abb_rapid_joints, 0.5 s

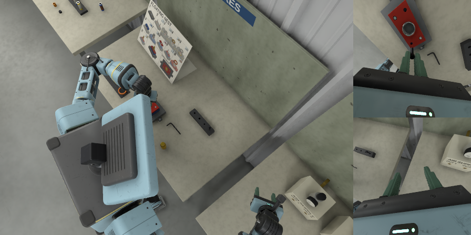R joints 71 72 -38 97 -86 72 -17, 530 -415 276, 52 39 -76, 59 -81 0, 58. L joints 81 64 -66 133 -94 99 118, 335 268 159, 0 -1 -100, 77 -64 0, 12. Torso joints 492. Base. Camera 209 -311 1390, 16 33 -93, 85 -53 -4
T_ROB_R: MoveAbsJ [70.6,72.0,-37.8,97.3,-86.1,72.3,-16.6], vmax, fine, tool0;
T_ROB_R: g_MoveTo 57.9;
T_ROB_L: MoveAbsJ [81.1,63.5,-65.6,133.2,-94.2,99.1,117.7], vmax, fine, tool0;
T_ROB_L: g_MoveTo 11.8;
Set_torso [491.6];
Set_base [0.0,0.0,0.0];

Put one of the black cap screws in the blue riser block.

T_ROB_R: MoveAbsJ [70.6,71.9,-37.8,97.2,-86.2,72.4,-16.6], vmax, fine, tool0;
T_ROB_L: MoveAbsJ [78.7,64.4,-66.7,133.6,-97.0,97.1,117.4], vmax, fine, tool0;
T_ROB_L: g_MoveTo 6.3;
Set_base [-0.1,0.2,0.0];
